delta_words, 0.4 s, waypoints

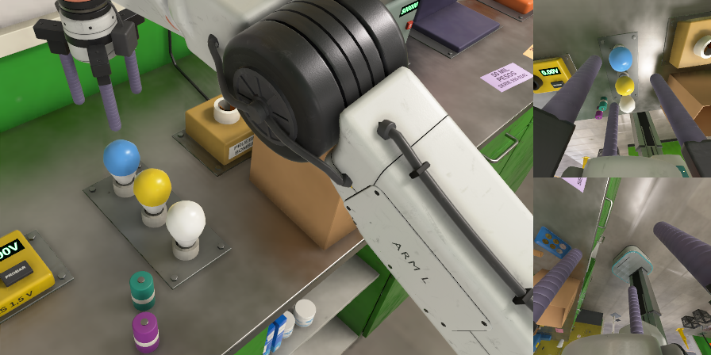R 706 451 874, 0 100 0, 91 0 41, 116. L -185 515 624, 7 100 3, 65 -7 76, 82. Camera 1595, 7 72 69, 100 -10 0

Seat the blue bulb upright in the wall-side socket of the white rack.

done
